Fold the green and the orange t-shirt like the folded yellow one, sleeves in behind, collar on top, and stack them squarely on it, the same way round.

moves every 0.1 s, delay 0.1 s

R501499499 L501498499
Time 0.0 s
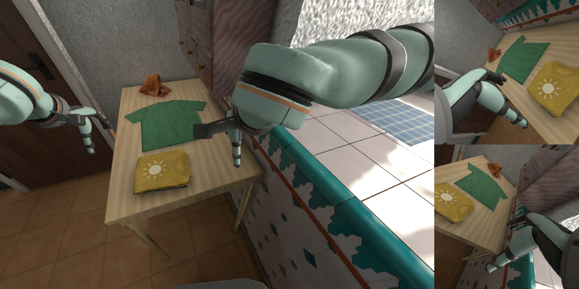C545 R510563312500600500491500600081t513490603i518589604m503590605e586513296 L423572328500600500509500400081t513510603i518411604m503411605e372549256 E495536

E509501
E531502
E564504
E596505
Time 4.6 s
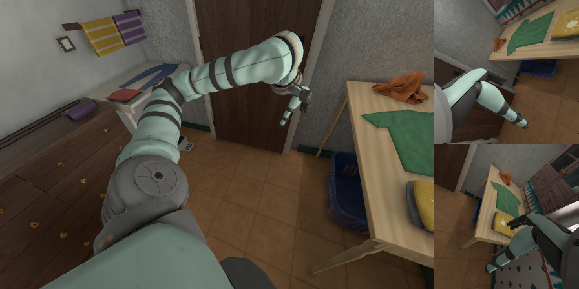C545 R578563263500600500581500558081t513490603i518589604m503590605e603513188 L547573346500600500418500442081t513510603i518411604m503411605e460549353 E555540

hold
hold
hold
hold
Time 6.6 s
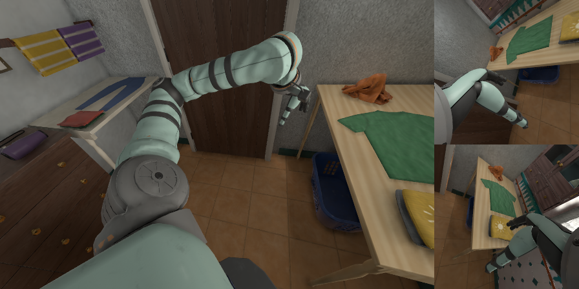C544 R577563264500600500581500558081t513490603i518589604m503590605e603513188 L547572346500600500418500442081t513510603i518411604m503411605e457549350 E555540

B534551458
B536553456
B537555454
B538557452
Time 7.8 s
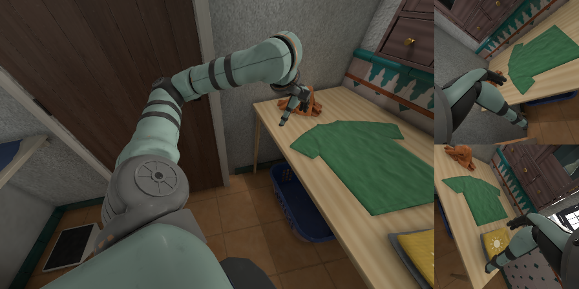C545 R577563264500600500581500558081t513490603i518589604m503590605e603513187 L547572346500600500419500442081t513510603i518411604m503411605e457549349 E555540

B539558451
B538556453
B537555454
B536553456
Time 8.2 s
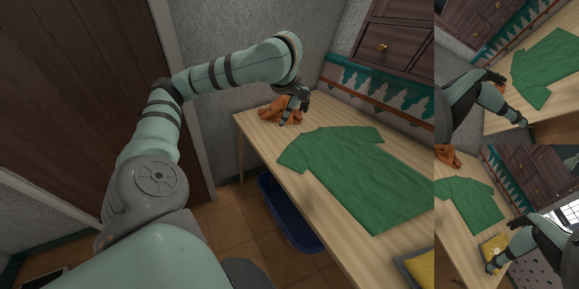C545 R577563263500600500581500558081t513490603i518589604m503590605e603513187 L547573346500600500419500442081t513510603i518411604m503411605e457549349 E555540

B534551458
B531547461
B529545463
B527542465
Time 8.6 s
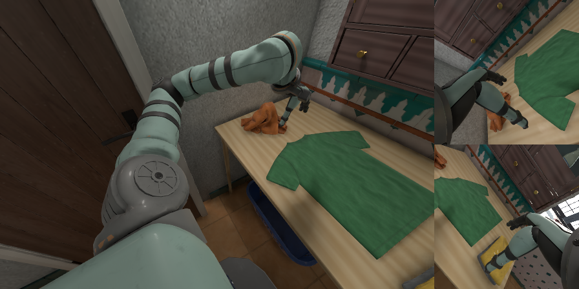C545 R577563263500600500581500558081t513490603i518589604m503590605e603513187 L547573346500600499419500442081t513510603i518411604m503411605e457549349 E555540

B525538468
B522534472
B520530475
B517526478
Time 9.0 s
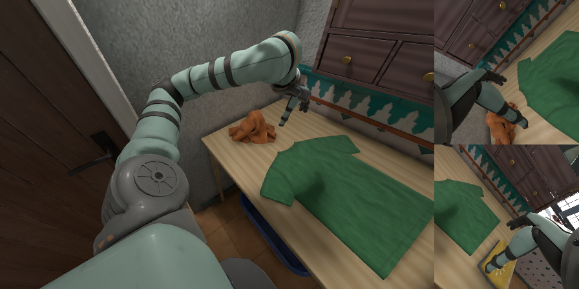C545 R577563263500600500581500558081t513490603i518589604m503590605e602513187 L547573346500600500419500442081t513510603i518411604m503411605e458549350 E555540

B514522482
B511518486
B509513489
B506509493
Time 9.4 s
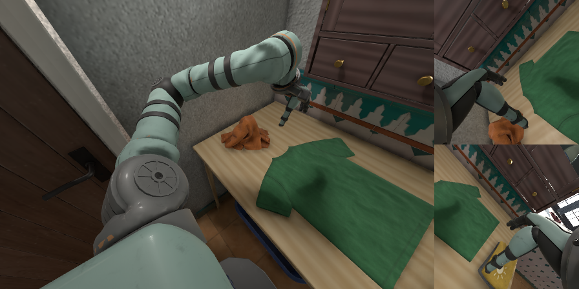C545 R577563263500600500581500558081t513490603i518589604m503590605e602513188 L546573346500600500419500442081t513510603i518411604m503411605e459549353 E555540

B502504497
hold
hold
hold
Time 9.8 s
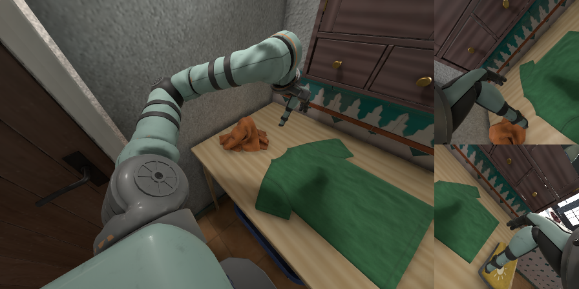C545 R577563263500600500581500558081t513490603i518589604m503590605e602513189 L546572346500600500418500442081t513510603i518411604m503411605e459549353 E555540

hold
hold
hold
hold
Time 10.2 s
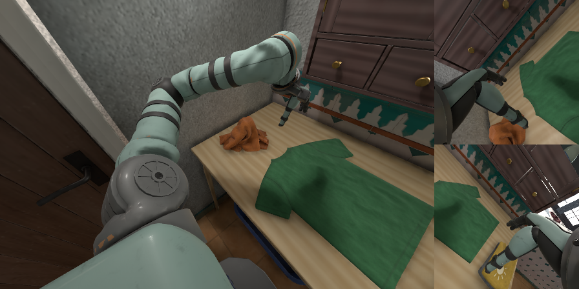C545 R577563264500600500581500558081t513490603i518589604m503590605e602513189 L547573346500600500418500442081t513510603i518411604m503411605e459549353 E555540

hold
E496501
E478502
E447505
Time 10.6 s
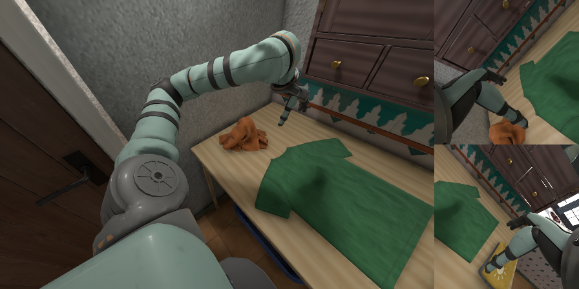C545 R577563264500600500581500558081t513490603i518589604m503590605e602513190 L546572346500600500419500442081t513510603i518411604m503411605e458549353 E555540

E413509
E386512
E371513
E373512
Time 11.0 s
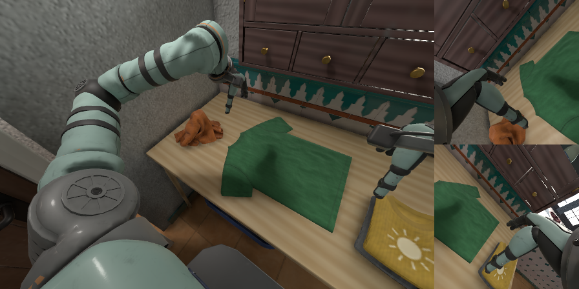C549 R559561290500600500554500584081t513490603i518589604m503590605e610512231 L500571355500600500446500416081t513510603i518411604m503411605e415548329 E533542

E391511
E422508
hold
hold
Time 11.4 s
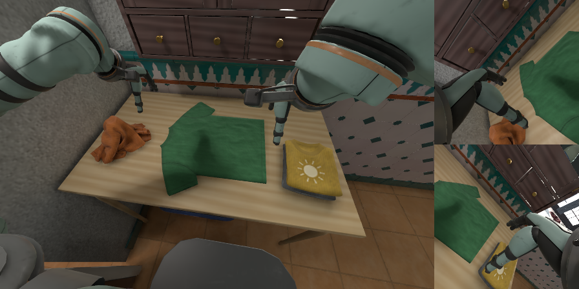C553 R527560310500600500512500599081t513490603i518589604m503590605e599510279 L446570343500600500488500401081t513510603i518411604m503411605e381546283 E507545

hold
hold
hold
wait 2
R501500499 L501500499
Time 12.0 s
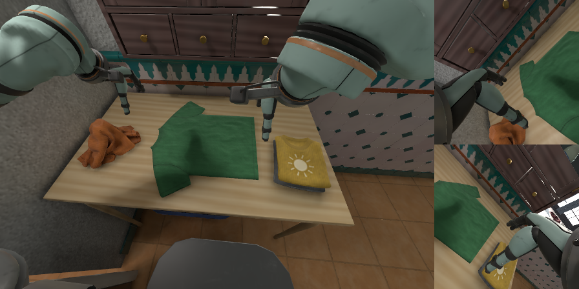C554 R524560311500600500508500600081t513490603i518589604m503590605e597510282 L441570341500600500492500400081t513510603i518411604m503411605e379546279 E505545

R501505500e500504501 L501505499e500501501
R501511500e500508502 L501511500e499504501
R501517500499500500500e500514504 L500517500499500500500e499510502
R500521500e500518506 L500521500e498513502
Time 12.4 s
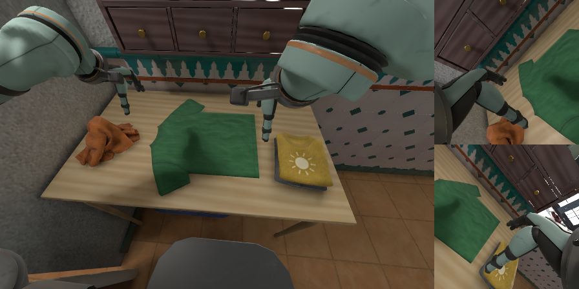C554 R524560310500600500508500600081t513490603i518589604m503590605e596508281 L441570340500600500492500400081t513510603i518411604m503411605e378544277 E505545

R500525500e500522508 L501526500e498517503
R501525500e500523508 L501525500e498519504
R501521499e501522508 L501521499e498519504
R501519498e500522508 L500518498e499518504
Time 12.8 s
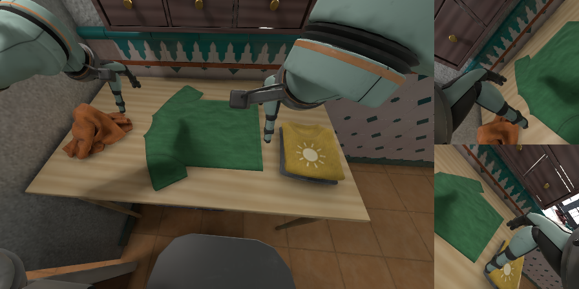C557 R523560305500600499508501600081t513490603i518589604m503590605e596506278 L441570334500600499492499400081t513510603i518411604m503411605e376539272 E505545

R501519498e500522508 L500518498e499518504
R500520499e500523509 L501519499499500500500e499520505
R500521500e500524509 L501521500e499521505
R501521499499500500500e500524509 L501521499e499521504
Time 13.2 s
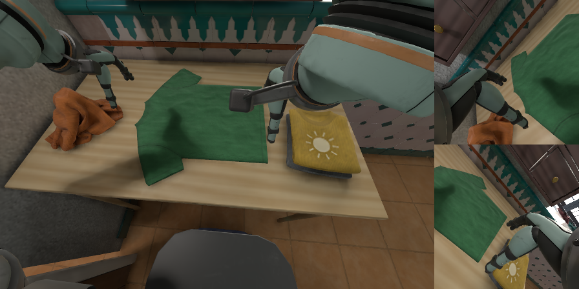C561 R522557297500600499508501600081t513490603i518589604m503590605e595502274 L440566326500600498492498400081t513510603i518411604m503411605e375533265 E505545

R501521498e500525510 L501520499e499521504
R500519498e500524510 L500518498e499521504
R500522501e500526511 L500518498e499520503
R501530505498500500500e502533515 L500519498e499520503
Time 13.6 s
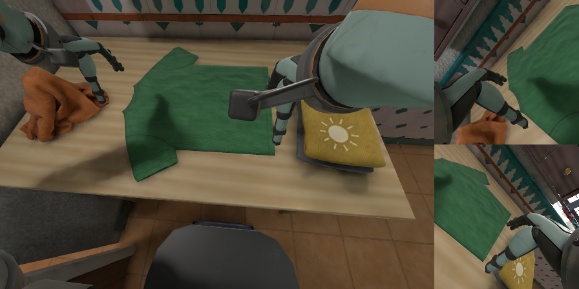C565 R521552289500600498508502600081t513490603i518589604m503590605e594498270 L439562318500600498492498400081t513510603i518411604m503411605e373527257 E505545

R502537508495500501500e503539518 L501519499e499521503
R502538509495500501500e503539519 L501517499501500500500e500521503
R502532508496500500500e502535516 L501513498e500518501
R501522504497500500500e501530513 L500507496e500517501
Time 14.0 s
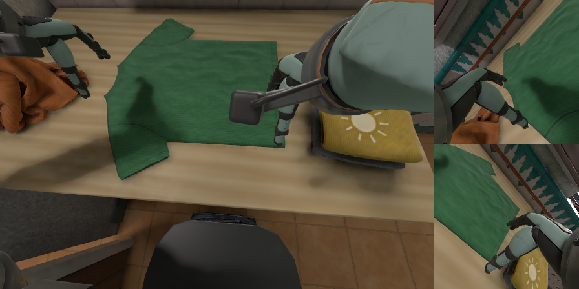C569 R521554285499600492508508599081t513490603i518589604m503590605e594499269 L438556310500600499492499400081t513510603i518411604m503411605e372521249 E505545

R501511501 L500500496501500500500e500512501
hold
R500498498
hold
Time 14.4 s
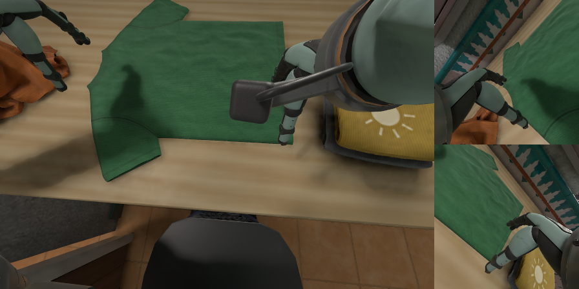C571 R521551281499599490507510599081t513490603i518589604m503590605e594499269 L438549305500600500493500400081t513510603i518411604m503411605e372517243 E505545

R500501500 L500501500
hold
R502500506t500506501i500494501m500494500 L503501506t500494501i500506501m500506500
R504500515501500500500t500511501i500489501m500488500 L507501514t500489501i500511501m500512500
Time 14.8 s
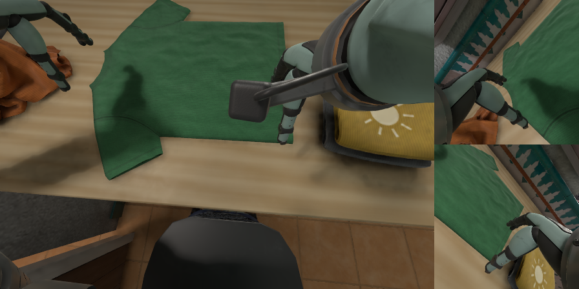C571 R521552282499599490507510599081t513490603i518589604m503589605e594499269 L438550306500600500493500400081t513510603i518411604m503411605e372518244 E505545

R505500523t500511501i500488501m500488500 L511502522t500489501i500512501m500512500
R505501527502500500500t500512500i500489500m500488500 L513503527t500488500i500511500m500512500
R506501530t500511500i500489500m500488500 L513503530t500489500i500511500m500512500
R506501531502500500500t500511500i500490500m500489500 L514503531t500489500i500510500m500511500
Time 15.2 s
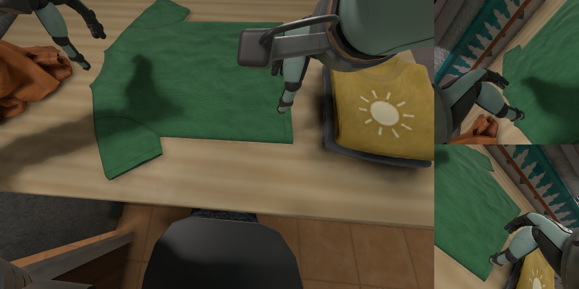C571 R523552293499600492507508599059t513503605i518574606m503575605e596501269 L442551316500600499493499400059t513497605i518426606m504425605e375527258 E505545

R507502532503500500500t500506500i500497500m500498500 L514504533t500494500i500503500m500502500
R507503533503500500500t501516498i500491499m500495499 L514506535t501484498i500509499m500505499
R507504535503500500500t500502500i500498500m500498500 L514507537t500498500i500502500m500502500
R507505535t500509499i500492499m500494499 L514507538t500491499i500508499m500506499
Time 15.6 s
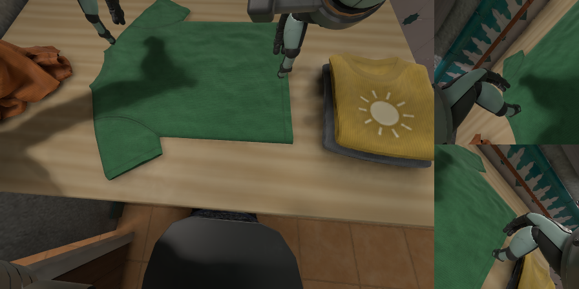C571 R525553306500600494508506600042t513513604i518567605m503569605e597504270 L447553329500600499493499400042t513487604i518433605m504432605e384534272 E505545

R508505535503500500500t500495500i500502500m500499500 L513507538t499505500i500498500m500501500
R508505535503500500500t500496500 L512507537501500500500t500504500
R507505534503500500500 L511507537
R507506532503500500500 L510508537
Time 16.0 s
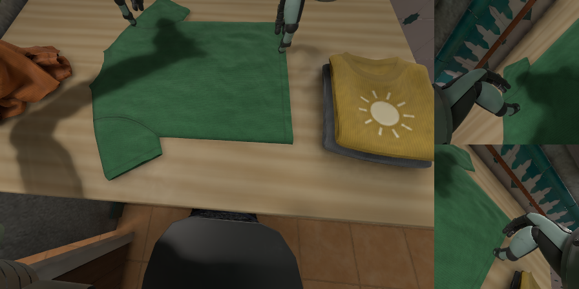C571 R529556324500600497508503600038t513514604i518565605m503565605e597508272 L454557348500600499492499400038t513486604i518435605m504435605e395540283 E505545

R507507531 L509508536
R506508530 L508509534
R506511528 L507509532
R506512525 L506509530
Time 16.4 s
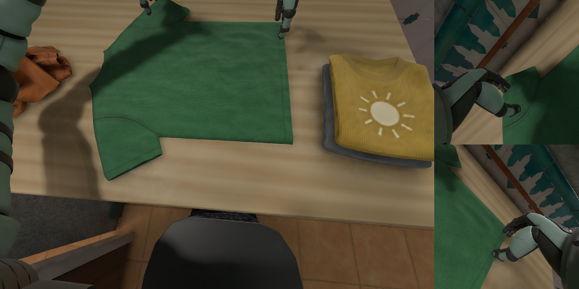C571 R531559336500600499508501600040t513513604i518566605m503565605e594512275 L457561362500600499492499400040t513487604i518434605m504435605e406544290 E505545

R505512522 L505509527
R505511520 L504507524
R503508513 L502505516
R502503504 L500501506
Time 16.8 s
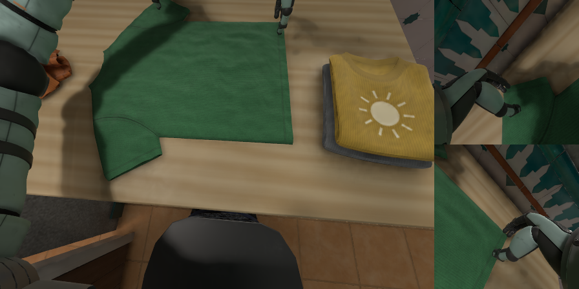C571 R534565348500600499508501600040t513513604i518566605m503565605e592517278 L460566376500600499492499400040t513487604i518434605m504435605e417545294 E505545

L499498500
hold
hold
hold
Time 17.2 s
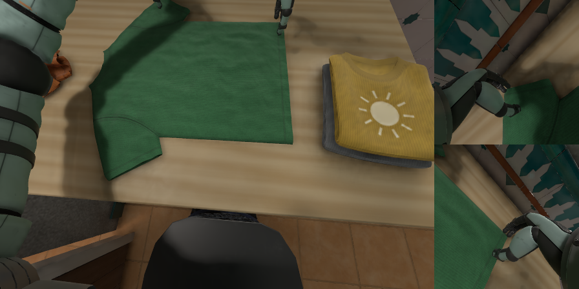C571 R534566348500600499508501600040t513513604i518566605m503565605e592518279 L460566377500600500492500400040t513487604i518434605m504435605e418545295 E505545

hold
R499497499 L500497498
hold
hold
hold
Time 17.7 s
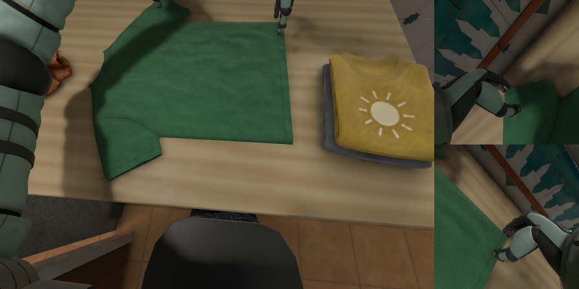C571 R534566349500600499508501600040t513513604i518566605m503565605e592518279 L460566377500600500492500400040t513487604i518434605m504435605e418545295 E505545

R500501498 L499501499
R499504498 L497503498
R498505498 L497503498
R498504498 L498503498
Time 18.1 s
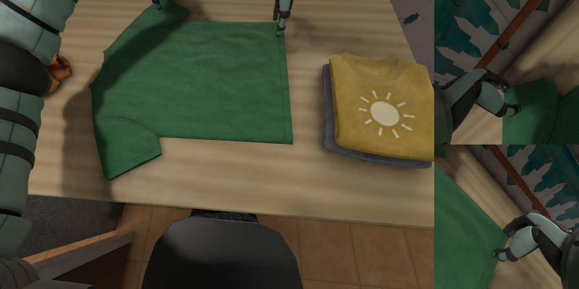C571 R533567348500600499508501600040t513513604i518566605m503565605e592518279 L459567377500600500493500400040t513487604i518434605m504435605e417545294 E505545

R499502498 L498502498
hold
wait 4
L501498498
hold
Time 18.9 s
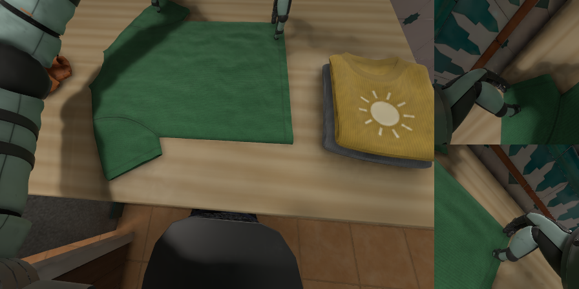C571 R533568348500600499508501600040t513513604i518566605m503565605e591519279 L458568377500600500492500400040t513487604i518434605m504435605e417546294 E505545

hold
hold
R500500499 L500500498
R500501499 L500501498
hold
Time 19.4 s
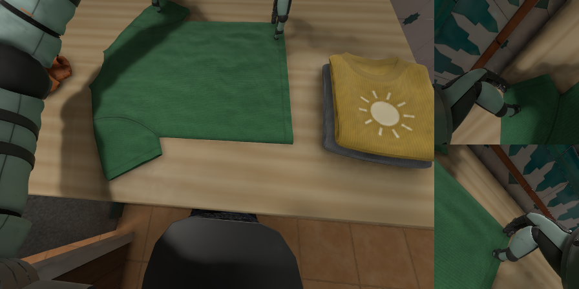C571 R533569348500600499508501600040t513513604i518566605m503565605e591519279 L459569376500600500492500400040t513487604i518434605m504435605e417546294 E505545

hold
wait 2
R501500499 L500500499
R501501499 L500501499
R500501499
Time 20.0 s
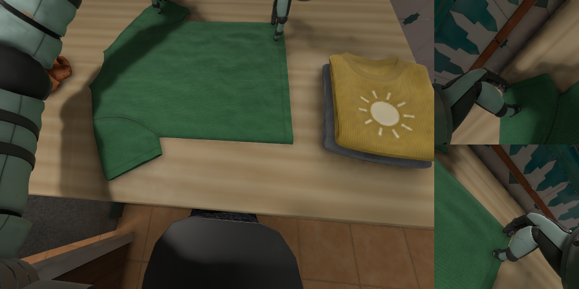C571 R533569348500600499508501600040t513513604i518566605m503565605e592519279 L459569376500600500492500400040t513487604i518434605m504435605e417547294 E505545

hold
hold
hold
R500499498 L500500498
R500500498
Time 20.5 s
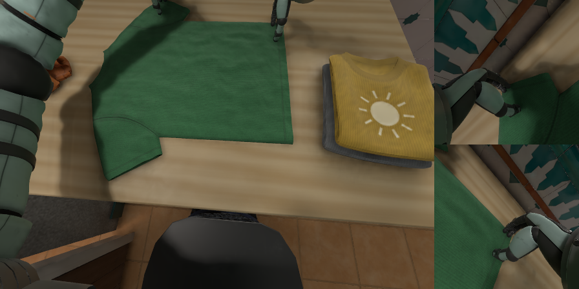C571 R533570348500600499508501600040t513513604i518566605m503565605e591520279 L459570376500600500492500400040t513487604i518434605m504435605e416547294 E505545

R500500499 L500500498
hold
L500499499
hold
hold
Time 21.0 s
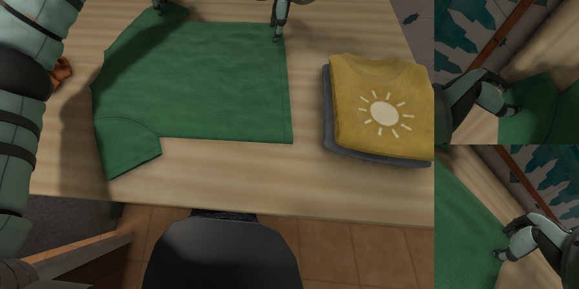C571 R533570348500600500508500600040t513513604i518566605m503565605e591520279 L459570377500600500492500400040t513487604i518434605m504435605e416547294 E505545

R500500498t500503500i500497500m500498500 L500500497t500497500i500503500m500502500
R500501497t500505500i500495500m500496500 L500500496t500495500i500505500m500504500
R500501496 L500500496
R500501496t500504500i500495500m500496500 L500500496t500496500i500505500m500504500
R500501496t500504500i500495500m500496500 L500500496t500496500i500504500m500504500
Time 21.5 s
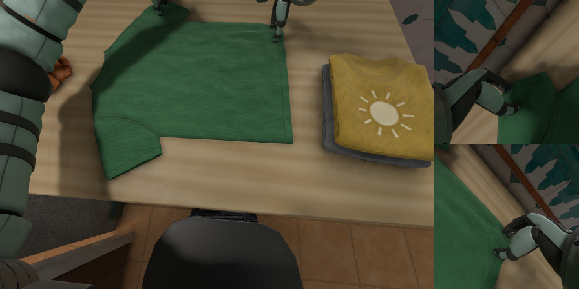C571 R533570348500600500508500600034t513516604i518562605m504562605e592520279 L459570376500600500493500400033t513484604i518438605m504438605e416548294 E505545

R500501496500500500500m500496500 L500500496i500504500m500504500
R501501496t500503500i500495500m500496500 L499500496t500497500i500504500m500504500
R501501496t500503500i500495500m500496500 L499500496t500497500i500504500m500504500
R500501496t500503500i500495500m500496500 L499500496t500497500i500504500m500504500
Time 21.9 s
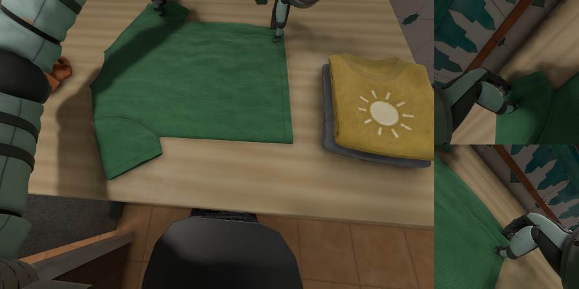C571 R533570346500600500507500600025t513521604i518558605m504558605e592520279 L459570375500600500492500400025t513480604i518441605m504442605e415548293 E505545

R500501496i500495500m500496501 L500500496t500497500i500505500m500504500
R500501496t500502501i500495500m500496501 L500500496t500497500m500504500
R500501496t500502501i500495500m500496501 L500500496t500497500i500505500m500504500
R500501495t500503500i500495500m500495500 L500500495t500497500i500505500m500504500
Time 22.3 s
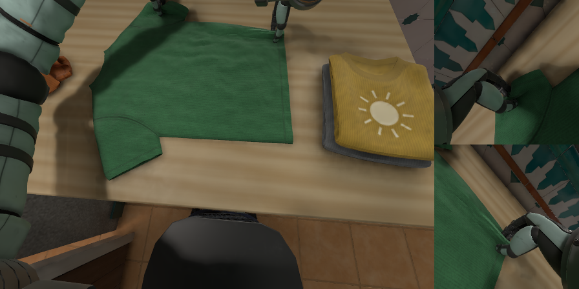C571 R533570345500600500507500600016t513524604i518553605m504553605e593519279 L459570373500600500492500400017t513476604i518446605m504447605e414548293 E505545

Rt500504500i500494500m500495500 Lt500497500i500505500m500504500
R501501497t500504500i500494500m500495500 L499500497t500497500i500505500m500504500
Ri500494500m500495500 Lt500497500i500505500m500504500
Rt500504500i500493499m500495500 Lt500497500i500505500m500504500
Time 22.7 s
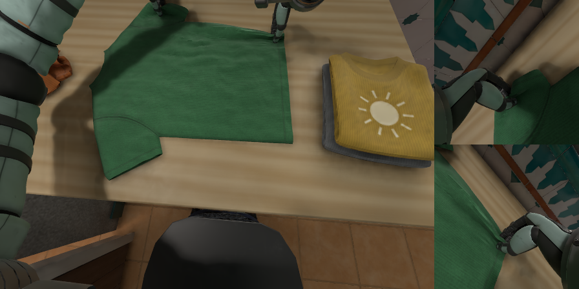C571 R533570344500600500507500600007t513528604i518548606m504548605e593519278 L459570372500600500492500400009t513473604i518451605m504451605e413548293 E505545

Rt500505500i500492498m500495500 Lt499496500i500506500m500504500
Rt500506500i500493498m500494500 L500501499i500506499m500505500
Rt500502499i500494498m500494499 L500501499t500495500i500507498m500505500
Rt500508497i499495498m500497498 Lt500494500m500505500
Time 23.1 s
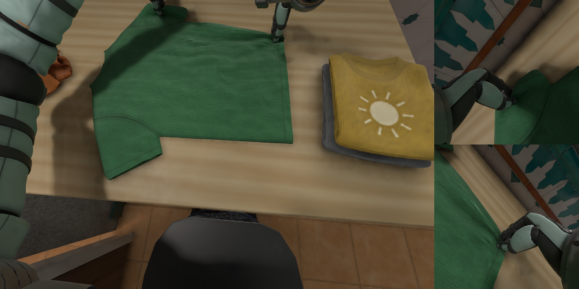C571 R533570344500600500507500600001t513530605i518543606m504543606e594519278 L459570372500600500493500400003t513471605i518456606m504455605e413548293 E505545

Rt501521492i498486494m500494496 Lt500498499i500502499m500506499
Rt503532485i497480490m501491494 Lt501486495i499509496m500505497
Rt504535482i498477488m501490494 Lt503474488i497517492m501509494
Lt504465482i497523488m501511493
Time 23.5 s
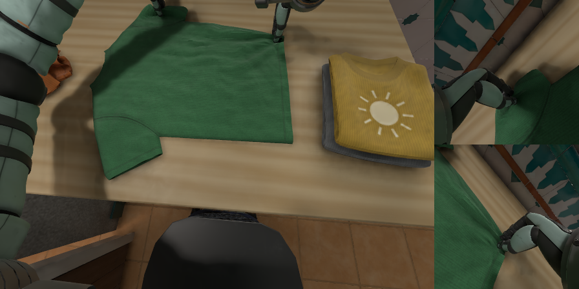C571 R533570344500600500507500600000t512531605i516543606m502541605e593519278 L459570372500600500493500400000t513471605i518457605m503459606e413548293 E505545

Li496522488
Rt505533482
hold
R500501500m500489494 E500488
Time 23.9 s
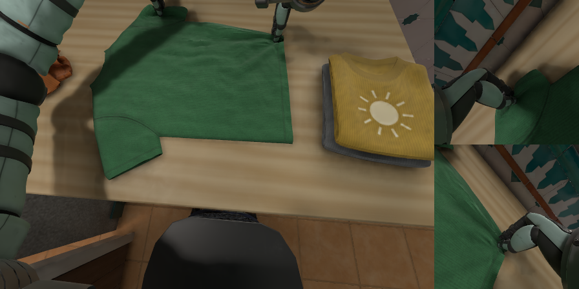C571 R533570344500600500507500600000t512531605i518543606m504541605e593519278 L459570372500600500493500400000t513470605i518458605m504460605e413548293 E505545

E500466
E500445
E500441
E500457
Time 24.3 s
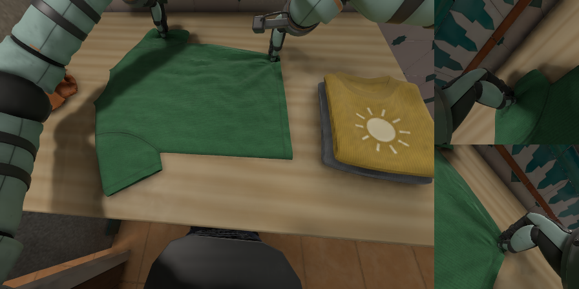C565 R533572342500600500508500600000t513531605i518543606m505541605e593521276 L458572370500600500492500400000t513470605i518458605m503460605e413550291 E505539

hold
hold
hold
hold
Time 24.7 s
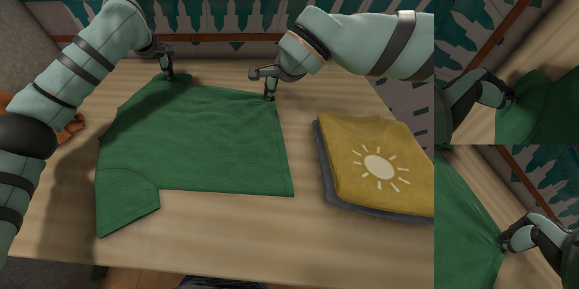C556 R533574340500600500508500600000t513531605i518543606m505541605e593523274 L458574368500600500492500400000t513470605i518458605m503460605e413552289 E505530

hold
hold
R500497498 L499495496
R500494496 L499490493
R500490494 L499485491
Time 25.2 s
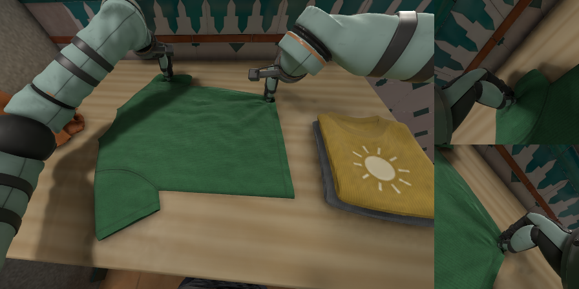C556 R533574339500600500508500600000t513532605i518543606m505541605e593523274 L458573367500600499492499400000t513470605i518458605m503460605e412552288 E505530

R500488493502500500500 L499482488501500500500
R500489492503500500500 L499482485503500500500
R499491491504500500500 L499484484504500500500
R499492491505500500500 L500485483504500499500
